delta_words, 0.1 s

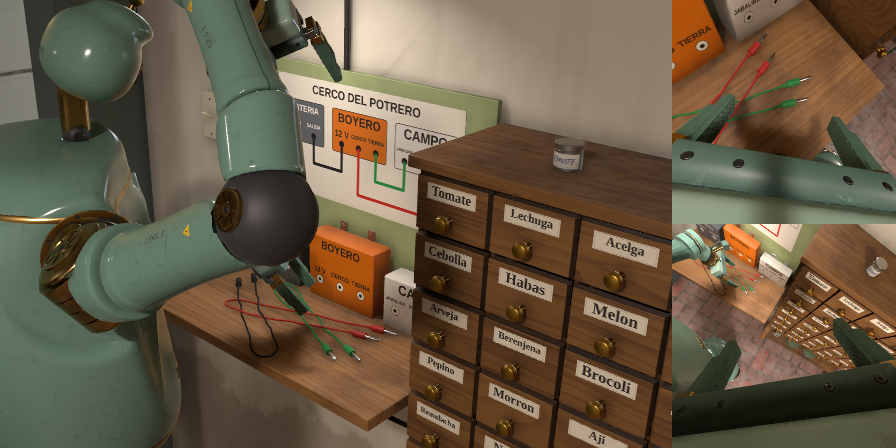R -56 232 1018, 38 73 56, 91 -41 -8, 110. L -56 731 1450, 61 79 -6, -9 0 -100, 110. Base. Camera 849, 0 37 93, 100 -1 0

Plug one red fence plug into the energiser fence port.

R right 1 near 1 L right 1 near 1 tipaway 0 B500500500
